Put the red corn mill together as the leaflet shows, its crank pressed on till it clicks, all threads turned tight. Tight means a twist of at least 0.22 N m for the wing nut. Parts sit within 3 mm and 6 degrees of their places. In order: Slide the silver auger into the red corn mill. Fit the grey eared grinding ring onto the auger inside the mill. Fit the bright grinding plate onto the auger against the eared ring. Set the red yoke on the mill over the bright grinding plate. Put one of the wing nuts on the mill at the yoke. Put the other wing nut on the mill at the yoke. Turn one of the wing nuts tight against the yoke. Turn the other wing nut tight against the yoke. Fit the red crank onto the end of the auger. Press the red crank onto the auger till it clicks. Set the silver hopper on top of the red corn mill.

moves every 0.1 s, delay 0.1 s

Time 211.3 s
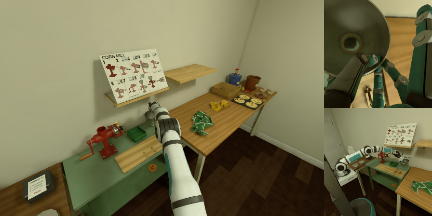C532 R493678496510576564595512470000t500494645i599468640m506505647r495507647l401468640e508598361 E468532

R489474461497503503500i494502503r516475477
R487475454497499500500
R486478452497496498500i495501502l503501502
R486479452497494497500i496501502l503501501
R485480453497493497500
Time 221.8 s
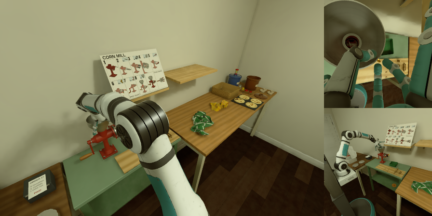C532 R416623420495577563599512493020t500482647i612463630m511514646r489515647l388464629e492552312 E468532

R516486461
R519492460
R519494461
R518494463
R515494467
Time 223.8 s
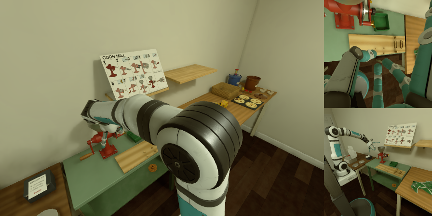C532 R445619391504579561598509482020t500482647i612463630m511514646r489515647l387464629e516539288 E468532

R545512518498510498500
R545512517498510498500
R545513518498510498500
R545513518498511498500
R545512518498511498500
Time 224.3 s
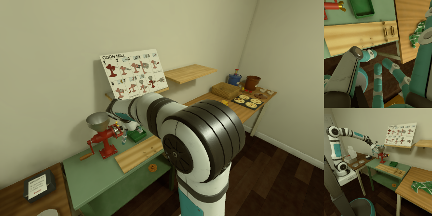C532 R470626401518581556593504464020t500482647i612463630m511514646r489515647l387464629e517539291 E468532

R543511517498510498500
R541511516498509499500
R537510515498509499500
R533508513499508499500
R528507511499506499500
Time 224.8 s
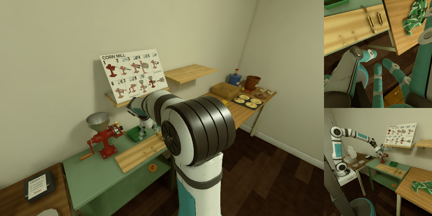C532 R493633411530583548585500447020t500482647i612463630m511514646r489515647l387464629e517541298 E468532

R523506509499505499500
R518505506500504499500
R514503504500503499500
R508501502
hold
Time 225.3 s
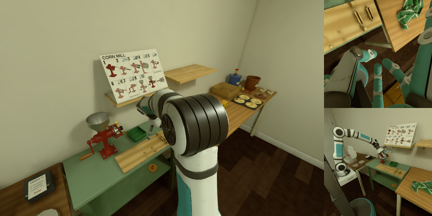C532 R504637415535583543580498440020t500482647i612463630m511514646r489515647l387464629e517542302 E468532

R501499499
hold
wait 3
R500500499
hold
hold
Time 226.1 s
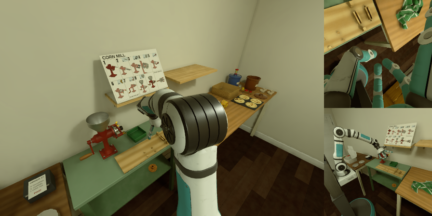C532 R504637416535583543580498439020t500482647i612463630m511514646r489515647l387464629e516542303 E468532

hold
hold
hold
hold
hold
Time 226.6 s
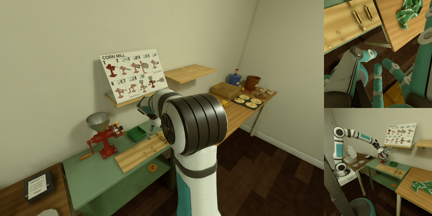C532 R504637416535583543580498439020t500482647i612463630m511514646r489515647l387464629e516542303 E468532

hold
hold
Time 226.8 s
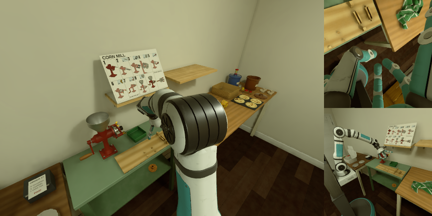C532 R504637416535583543580498439020t500482647i612463630m511514646r489515647l387464629e516542303 E468532

hold
hold
hold
hold
hold
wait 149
done
